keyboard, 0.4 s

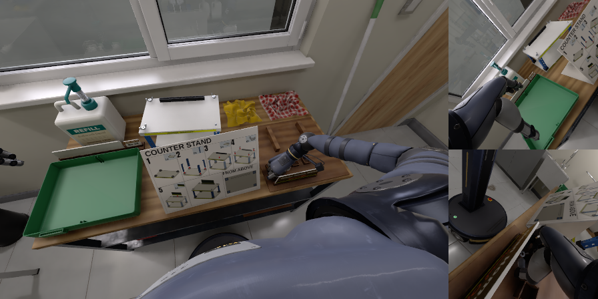R 240 726 323, 0 100 0, -90 0 -44, 14, tips 17 26 107, 17 67 108, 7 44 74, -10 41 66, -22 39 59. L -512 354 138, 0 100 0, -18 0 -98, 96, tips 15 12 123, 21 -104 125, 4 -106 125, -13 -107 121, -28 -104 102. Base. Head -20 57. Camera 737, 0 84 55, 100 0 0

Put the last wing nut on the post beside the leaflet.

R> f6 L> x1
